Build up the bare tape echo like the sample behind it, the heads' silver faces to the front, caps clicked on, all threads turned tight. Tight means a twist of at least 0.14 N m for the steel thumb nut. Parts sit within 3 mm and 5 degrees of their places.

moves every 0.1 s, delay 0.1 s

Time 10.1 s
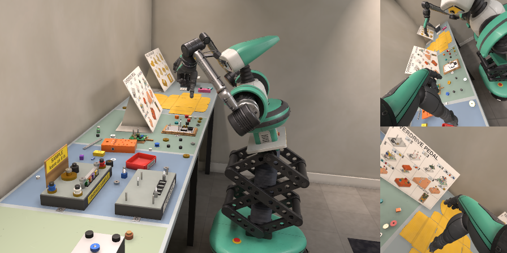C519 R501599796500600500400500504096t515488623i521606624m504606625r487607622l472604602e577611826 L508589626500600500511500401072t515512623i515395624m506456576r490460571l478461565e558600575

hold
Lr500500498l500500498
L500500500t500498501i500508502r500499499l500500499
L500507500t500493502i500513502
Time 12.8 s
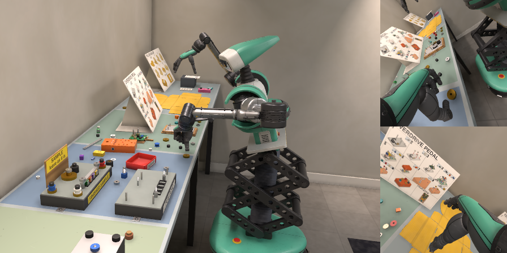C519 R501599796500600500400500504096t515488623i521606624m504606625r487607622l472604602e577611826 L507653626500600500512500401025t516481606i516425607m506457575r490460566l479461560e585595576

L500515501
L500521501
L500522501
L500520501
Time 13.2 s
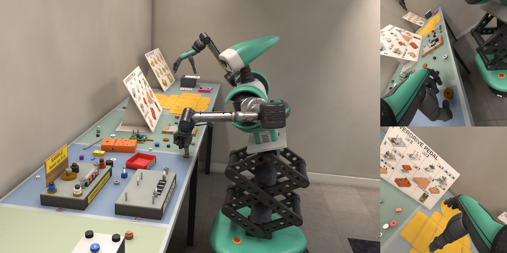C519 R501599796500600500400500504096t515488623i521606624m504606625r487607622l472604602e577611826 L507659627500600501512500401025t516481606i516425607m506457575r490460566l479461560e584595576

L500516500
L500509500
hold
L500501500499500500500
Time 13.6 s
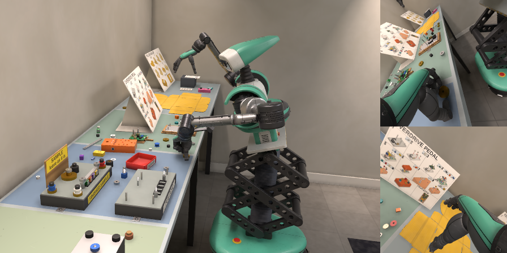C519 R501599796499600500400499504096t515488623i521606624m504606625r487607622l472604602e577611826 L507664627500600501512501401025t516481606i517425607m506457575r490460566l479461560e583595576

hold
hold
Li499499502
Lt501496500i500504501
hold
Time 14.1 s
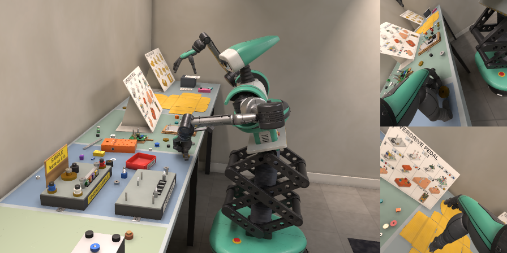C519 R501599796500600500400500504096t515488623i521606624m504606625r487607622l472604602e577611826 L507664627500600500512500401025t516481606i516426607m506457575r490460566l479461560e582595576

Lt501496500i501504501
Li500504500
Li500504501
Lt500497500i500504501
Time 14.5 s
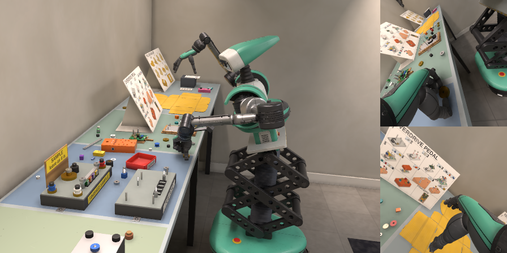C519 R501599796500600500400500504096t515488623i521606624m504606625r487607622l472604602e577611826 L507664627500600500512500401019t517477606i517430607m506457575r490460566l479461560e582595576

Li500504501
Lt500496500i500504501
Lt500501500i500502500
Lt500500499m500500499
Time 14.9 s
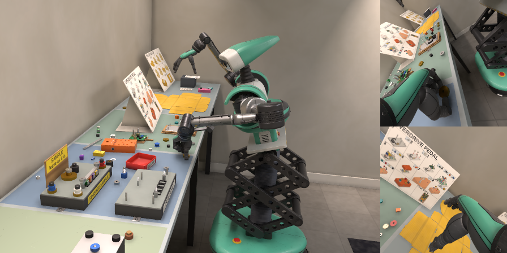C519 R501599796500600500400500504096t515488623i521606624m504606625r487607622l472604602e577611826 L507664627500600500512500401015t517474606i517433607m506457575r490460566l479461560e582595576

Lt501497499i501504499m500500497r500500497l500500498
Lt501494498i501505498l501500497
L500496499m500500497r500500497
L500487498500499500500t500494499i500506499m500500497r500500497l501499497
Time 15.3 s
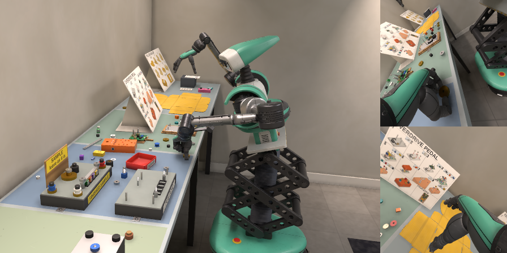C519 R501599796500600500400500504096t515488623i521606624m504606625r487607622l472604602e577611826 L507664627500600500512500401013t517474606i518434607m506457572r490460563l479461557e582595576

L500476497500498500500m500500497r500500497
L500468494500497500500i501506498m500500497l500500498
L498464488500495500500t501494498m500500497r500500497l500500498
L495462480500493500500
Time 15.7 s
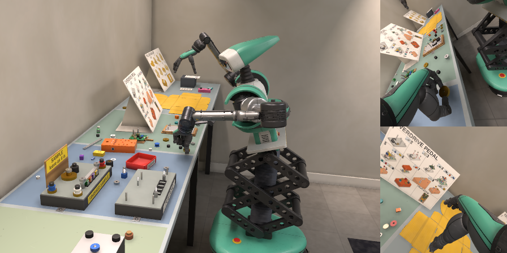C519 R501599796500600500400500504096t515488623i521606624m504606625r487607622l472604602e577611826 L507654625500600500515500401013t517473607i517435608m506457568r490460561l479460555e585594576

L493463470500491500500m500500497r500499497l500499498
L491467460500489500500
L489474450500487500500m500500497l500499498
L487481442500486500500m500499498r500499499
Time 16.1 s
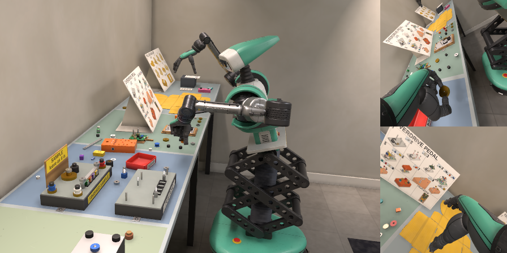C519 R501599796500600500400500504096t515488623i521606624m504606625r487607622l472604602e577611826 L503641612500600500528500404013t517473607i517434608m506457565r490459558l479459552e589593578

L486488436500486500500
L485493433500485500500
L485498433500486500500m500499499r499499499l500499499
L485500434499487500500
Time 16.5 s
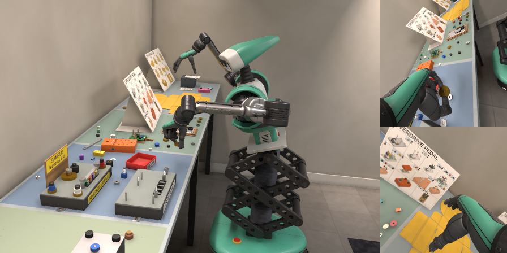C519 R501599796500600500400500504096t515488623i521606624m504606625r487607622l472604602e577611826 L497636587500600501547501412013t517473607i517434608m506456563r490458557l478459551e587593577

L486504441499489500500
L488507450499492500500
L491511463499495500500
L494513476499497500500
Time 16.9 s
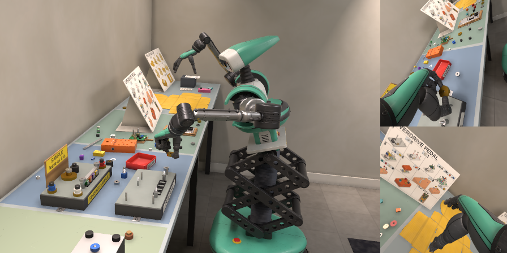C519 R501599796500600500400500504096t515488623i521606624m504606625r487607622l472604602e577611826 L491638565500600501558501419014t517473607i517434608m506455563r490458556l478458551e579595575

L497512488
L499508496
L500504499
L500502500
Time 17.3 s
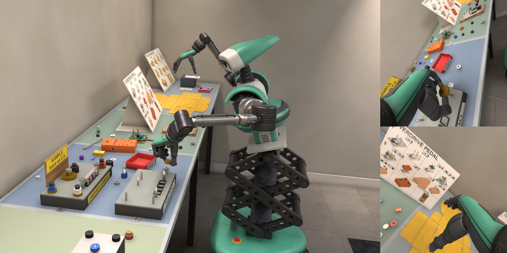C519 R501599796500600500400500504096t515488623i521606624m504606625r487607622l472604602e577611826 L490642560500600500560500420014t517473607i517434608m506455563r490458556l478458551e576597575

hold
hold
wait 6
L500502500
L499504499
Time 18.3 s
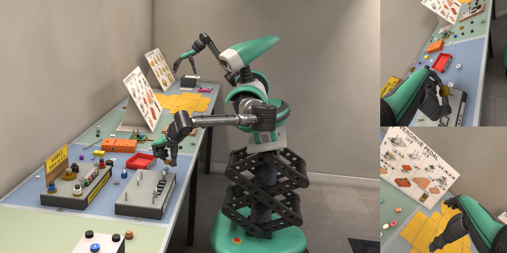C519 R501599796500600500400500504096t515488623i521606624m504606625r487607622l472604602e577611826 L490642560500600500560500420014t517473607i517434608m506455563r490458556l478458551e576597575

L499505499
L499505499
L499505500
L500504500
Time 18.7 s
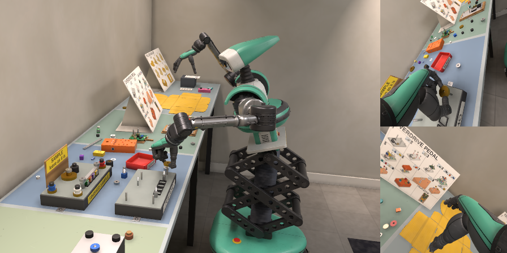C519 R501599796500600500400500504096t515488623i521606624m504606625r487607622l472604602e577611826 L489644560500600500560500420014t517473607i517434608m506455563r490458556l478458551e575597575

L500503500
L500503500
L500504500
L500504500
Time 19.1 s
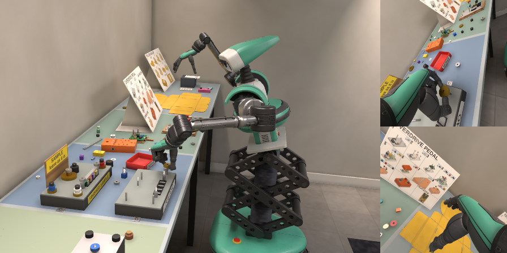C519 R501599796500600500400500504096t515488623i521606624m504606625r487607622l472604602e577611826 L489646560500600500560500420014t517473607i517434608m506455563r490458556l478458551e575598575

hold
hold
hold
L501504500
L501509500
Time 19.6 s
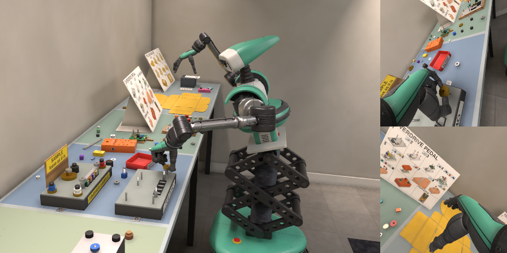C519 R501599796500600500400500504096t515488623i521606624m504606625r487607622l472604602e577611826 L489647560500600500560500420014t517473607i517434608m506455563r490458556l478458551e575598575

L500512500
L500511500
L500511500
L501509500
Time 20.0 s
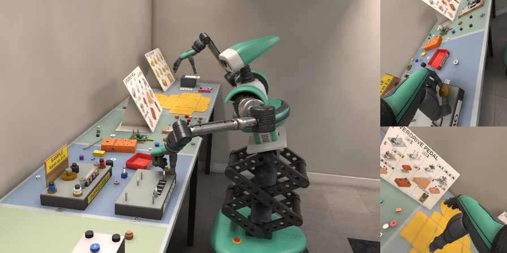C519 R501599796500600500400500504096t515488623i521606624m504606625r487607622l472604602e577611826 L489651560500600500560500420014t517473607i517434608m506455563r490458556l478458551e575598574

hold
L500501500
hold
L500500500
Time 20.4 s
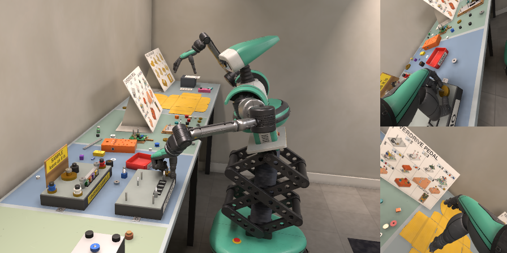C519 R501599796500600500400500504096t515488623i521606624m504606625r487607622l472604602e577611826 L489654560500600500560500420014t517473607i517434608m506455563r490458556l478458551e575598574

hold
Lt500497499i501504499
L500499500t500500501i500501500
L500498500t500501500i500499500
